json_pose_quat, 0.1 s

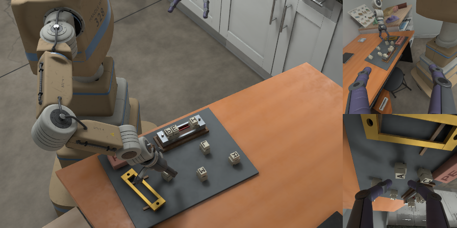R 325 -432 826, 30 36 -88, -76 65 0, 34, tips 0 -26 146, 0 25 147. L 386 99 1029, -30 -79 -54, -85 48 -23, 126, tips 0 75 146, 0 -74 147. Base. Camera 398 -1278 2137, -4 63 -78, 100 4 -2
{"right": {"position": [0.325, -0.432, 0.826], "rotation": [0.219, -0.409, 0.880, 0.101], "gripper": 0.034, "thumb": [0.000, -0.026, 0.146], "index": [0.000, 0.025, 0.147]}, "left": {"position": [0.386, 0.099, 1.029], "rotation": [0.355, 0.394, -0.784, 0.323], "gripper": 0.126, "thumb": [0.000, 0.075, 0.146], "index": [0.000, -0.074, 0.147]}, "base": [0.000, 0.000, 0.000]}

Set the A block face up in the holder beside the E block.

{"right": {"position": [0.326, -0.432, 0.814], "rotation": [0.219, -0.405, 0.882, 0.101], "thumb": [0.000, -0.025, 0.146]}, "left": {"rotation": [0.355, 0.393, -0.784, 0.323]}}
